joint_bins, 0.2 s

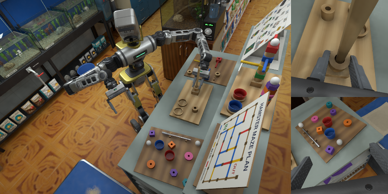R joints 101 85 -73 133 -107 76 49, 434 -320 245, 77 0 -64, 0 -100 0, 110. L joints 69 68 -74 105 -67 48 -42, 484 195 76, 32 -70 -64, -91 -42 0, 36. Torso joints 367. Base. Camera 1071 -462 1010, -60 27 -75, 55 82 -16

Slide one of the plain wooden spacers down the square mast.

128 128 128 128 128 128 128 255 127 128 128 127 128 127 127 60 128 128 128 128
